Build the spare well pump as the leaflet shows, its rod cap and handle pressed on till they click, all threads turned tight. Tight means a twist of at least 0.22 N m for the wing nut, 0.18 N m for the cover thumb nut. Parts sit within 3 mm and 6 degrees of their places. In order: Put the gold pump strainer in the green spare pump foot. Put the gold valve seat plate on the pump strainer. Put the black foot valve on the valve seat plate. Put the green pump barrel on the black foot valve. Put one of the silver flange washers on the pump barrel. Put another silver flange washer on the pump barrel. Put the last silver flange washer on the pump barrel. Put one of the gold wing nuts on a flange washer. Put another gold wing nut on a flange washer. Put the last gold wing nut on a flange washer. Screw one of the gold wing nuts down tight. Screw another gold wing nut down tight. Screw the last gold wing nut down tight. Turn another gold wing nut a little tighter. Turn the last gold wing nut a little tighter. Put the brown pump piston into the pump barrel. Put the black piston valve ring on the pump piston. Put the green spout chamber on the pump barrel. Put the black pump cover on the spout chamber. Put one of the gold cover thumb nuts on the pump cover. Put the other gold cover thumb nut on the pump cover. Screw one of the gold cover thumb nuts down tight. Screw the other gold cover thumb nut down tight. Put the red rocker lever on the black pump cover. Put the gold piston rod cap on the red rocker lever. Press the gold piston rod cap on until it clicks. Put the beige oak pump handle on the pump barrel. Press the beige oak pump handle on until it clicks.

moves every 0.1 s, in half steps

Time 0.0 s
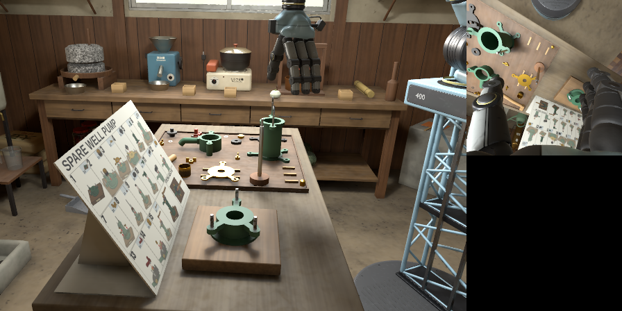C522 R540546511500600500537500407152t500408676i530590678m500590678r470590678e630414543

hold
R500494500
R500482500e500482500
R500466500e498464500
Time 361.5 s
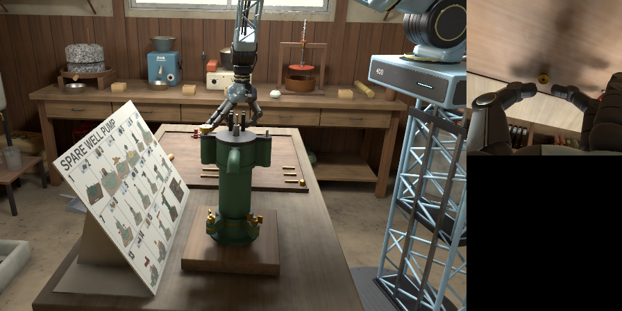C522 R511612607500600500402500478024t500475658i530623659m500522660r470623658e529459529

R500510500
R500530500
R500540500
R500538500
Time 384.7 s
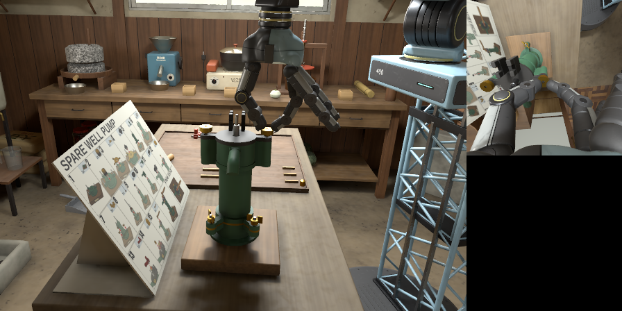C522 R520553434500600500595500469008t500483675i530625656m500515678r470623659e589407486

R502510502500598500500
R502510502500598500500t500498502m500501501
R502510502500598498500
R502510502500598498500m500501501
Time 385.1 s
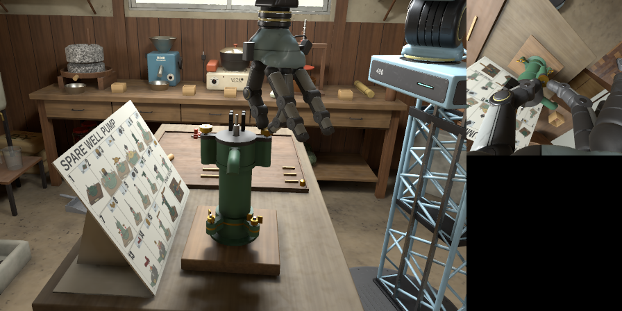C522 R520553434499600499550500413008t500484676i530625656m500515678r470623659e594408480

R502510502502598498500e525512461
R504510502500598498500e525512459
R504510500500598500500
R504510500500598500500
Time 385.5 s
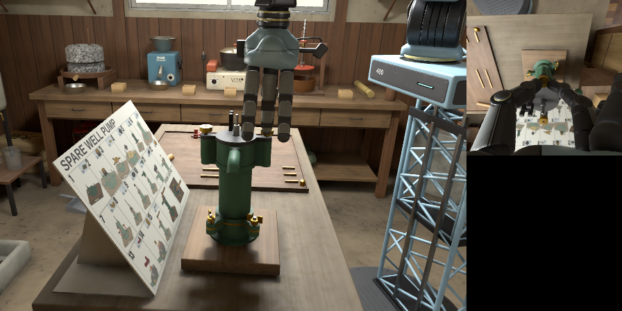C522 R519553434500600500478500402008t500484676i530625656m500516679r470623659e599409472

R504510500500598500500t500496502
R502510500500598500500
R502510500500598500500e525520459
R502510500500598500500m500499500e527522457
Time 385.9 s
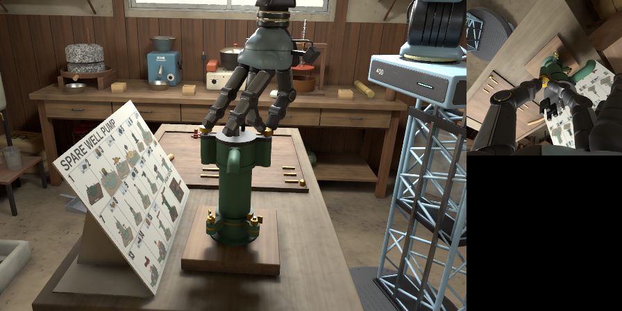C522 R519553435500600500418500442009t500484676i530625656m500516679r470623659e605412465

R504510500500598500500e527522459
R504508500500598500500t500495502e525522459
R504508500500598500500m500499499e525524457
R502510500500598500500e527526457
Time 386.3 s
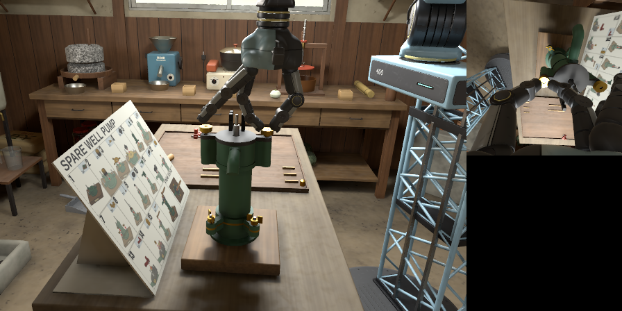C522 R519553435500600500401500512010t500483676i530625656m500516679r470623659e611416456

R502508500500598500500t500496501m500498499e527528459
R502508500500598500500e527528459
R502508502500596500500m500497500e527530457
R504506502502594500500
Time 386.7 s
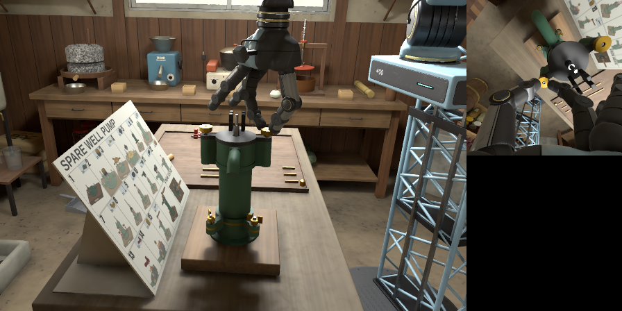C522 R519553435500600499434501575012t500481677i530625656m500516678r470623659e616422448

R504508500502594500500t500499500
R504508500500594500500
R502506500500594500500m500497499e525540459
R502508500502592500500t500501500
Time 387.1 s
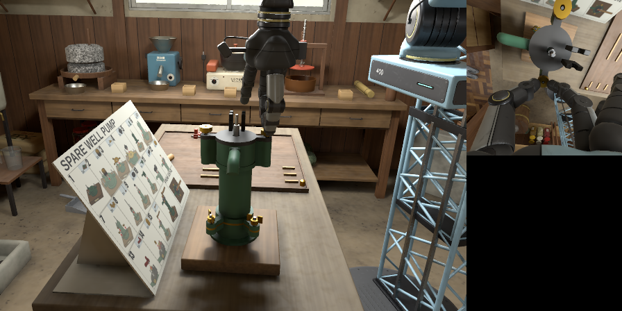C522 R520553435500600500499500600012t500480676i530625656m500515678r470623659e621429440

R502506498502592500500
R502506498500592500500e520542464
R502506500500574500500t500502500
R502506500500538500500
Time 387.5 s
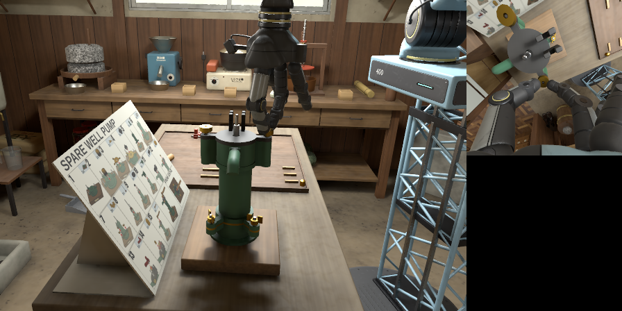C522 R520553435500600500559500581011t500480676i530625656m500515678r470623659e626437433

Rt500503500
hold
Rt500504499m500498500
R500504500
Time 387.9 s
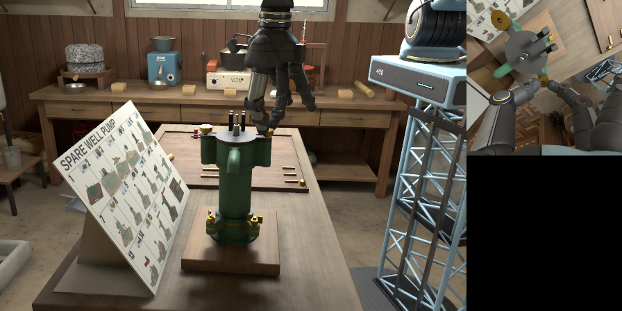C522 R520553435500600500562500578011t500481677i530625656m500515678r470623659e626437433

R500498500
R502492500500482500500t500504499
R500492500500448500500e494476517
R500492502500422500500m500499500e487466527
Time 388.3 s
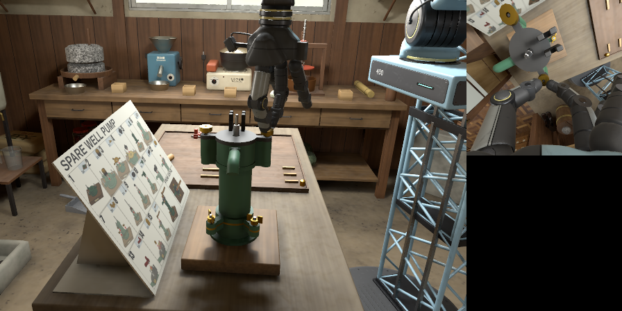C522 R520552435500600500553500585007t500484676i530625656m500514678r470623659e625435435

R498496502500410500500t500499500m500501500e480462534
R498498502500408498500
R500498500500408500500
R500498500500408500500t500499500m500501500e480466536
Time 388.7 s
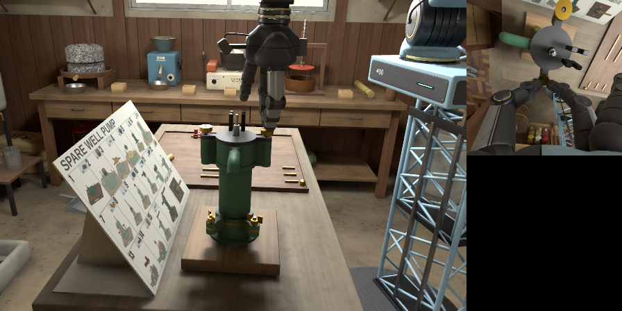C522 R520551435500600500480500598008t500483676i530625656m500514678r470623659e621426443

R500498502500408500500
R498500500500408500500
R498500500500408500500
R500500500500406498500e476476535
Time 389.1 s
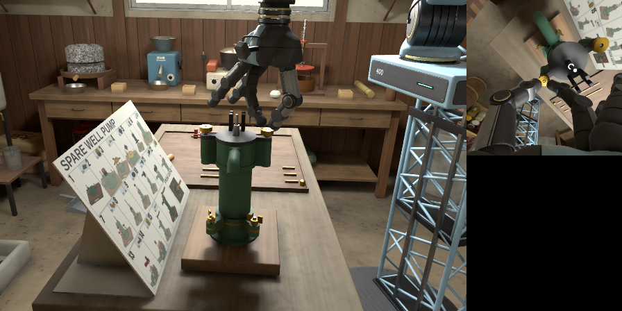C522 R520551435500600500421500561009t500483676i530625656m500515678r470623659e615419451

R500500500500406498500
R500500500500406500500
R500498500500404500500e476478537
R502498500500404498500
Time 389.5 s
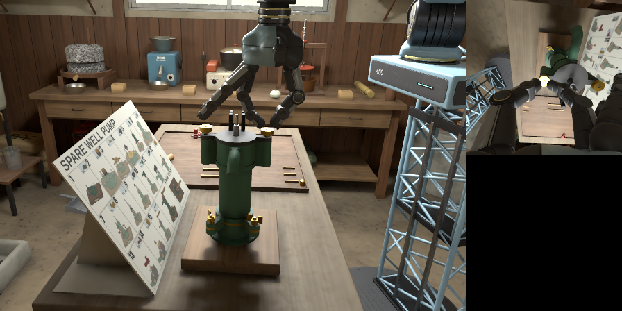C522 R520551435500600500400500502009t500483676i530625656m500515678r470623659e610414459

R500500498500404498500
R500500500498404500500e476484535
R502500502498404500500
R502500500500404500500
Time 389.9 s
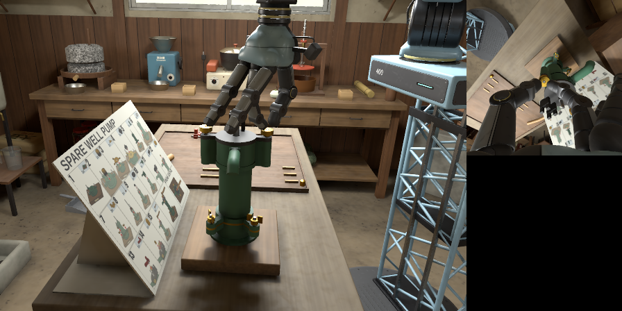C522 R520551435500600500431500428009t500483676i530625656m500515678r470623659e604411467

R500500500500404498500
R500500500500404498500e476492529
R500500500500404500500
R502500500500404500500
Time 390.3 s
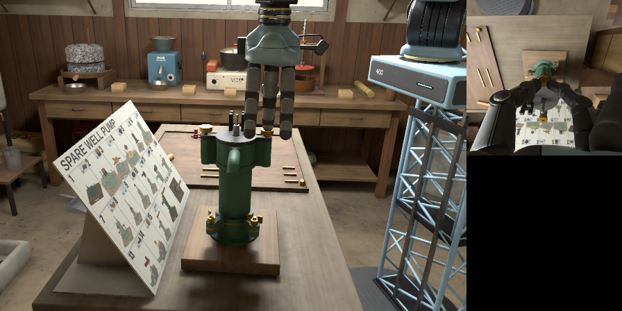C522 R520551434500600500498500400009t500483676i530625656m500515678r470623659e599409474

R502500500498404498500
R500500502498406498500e479494528
R500498502500408500500
R502500500500408500500
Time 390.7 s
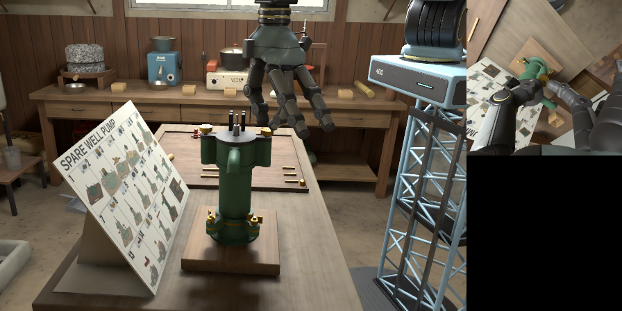C522 R520551434500600500565500424009t500483676i530625656m500515678r470623659e594407481

R500500502500408500500
R500500502500408500500
R502500500500408500500e479498526
R502500500500408498500
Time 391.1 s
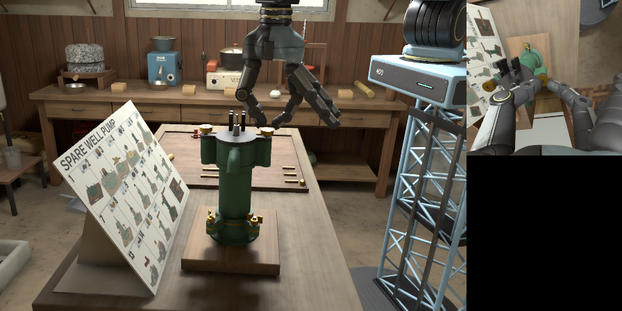C522 R520551435500600500599501484009t500483676i530625656m500515678r470623659e589406487

R500502502500410498500
R498504504498410500500e479504524
R500506502498422500500
R500502500500458500500
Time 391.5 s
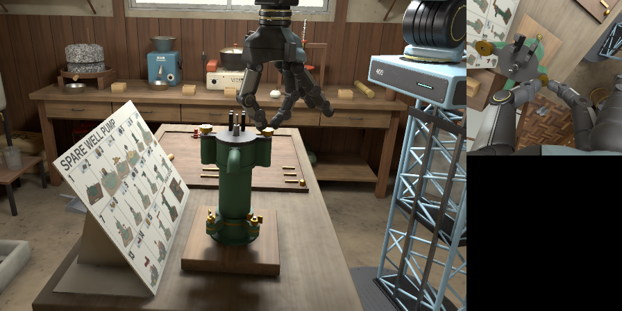C522 R520552435500600500588500548009t500483676i530625656m500515678r470623659e585407493

R500500500
hold
hold
R500506500
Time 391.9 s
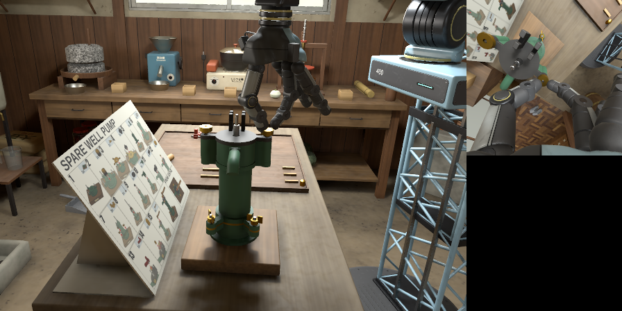C522 R520552435500600500585500552009t500483676i530625656m500515678r470623659e584407493

R500514500500504500500e485506504
R500512500500530500500e487506505
R502510502500556498500e501504490
R502510500500568498500t500498501
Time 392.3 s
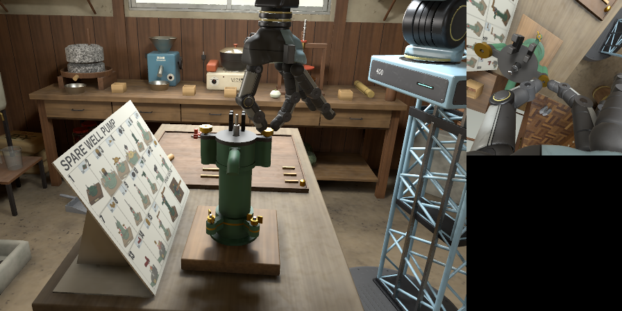C522 R520553435500600500594500533008t500484675i530625656m500515678r470623659e584407493

R502510500500580498500
R502510502500592498500
R502510502502598498500t500498502
R502510502502598498500m500499500
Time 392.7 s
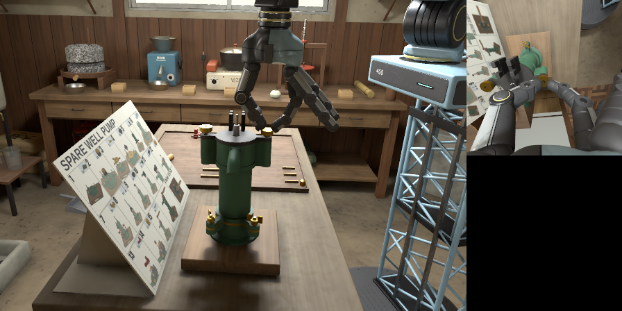C522 R520553434500600500595500469008t500484675i530625656m500515678r470623659e588407488

R502510502502598498500e522506462
R502510502500598498500t500497502e525506461
R504510500500598500500
R504512502500598500500
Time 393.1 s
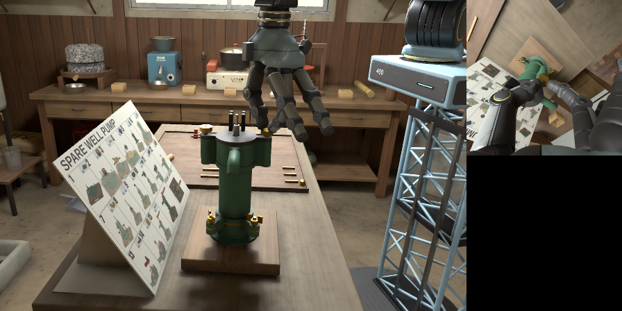C522 R520553434499600500549500413008t500484676i530625656m500515678r470623659e593408481

R502512502500598498500
R502512502500598498500
R504512502500598498500t500496502e522512462
R504510502500598500500e525514461
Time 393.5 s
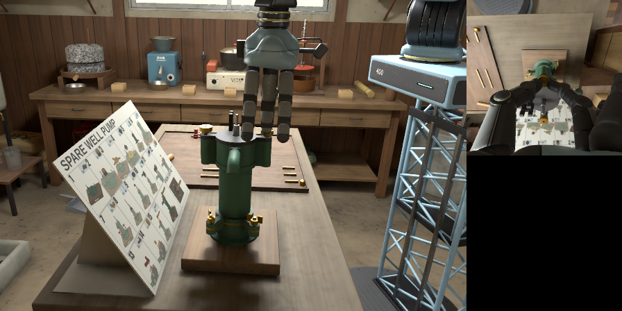C522 R519553434500600500478500402008t500484675i530625656m500515678r470623659e598409474

R504510500500598500500e522514462
R504510500500598500500t500495502e522514462
R504510500500598500500e523516460
R504510500500598500500e523518460
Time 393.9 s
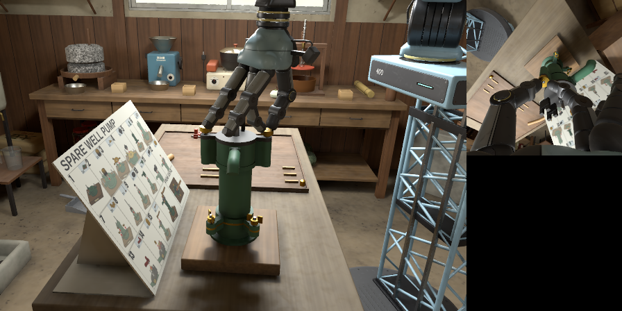C522 R519553435500600500424500435008t500484676i530625656m500515678r470623659e604412466

R504510500500598500500t500494502e525518461
R504510500500598500500e525520459
R504510500500598500500m500498500e527522459
R504510500500598500500t500494503e527524459
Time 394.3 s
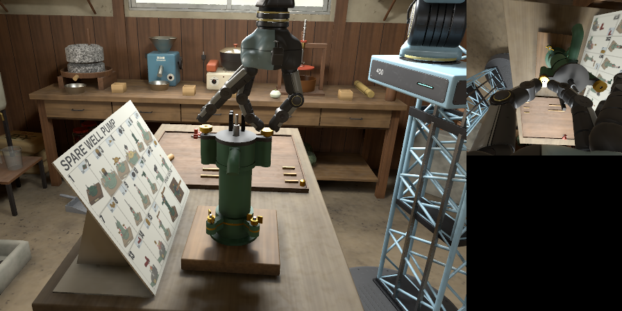C522 R519553435500600500401500512009t500483676i530625656m500515678r470623659e609415458

R504510500500598500500e527526457
R504510498500596500500e527528457
R504510498502594500500t500494502e527530457
R504510498502594500500e527532457
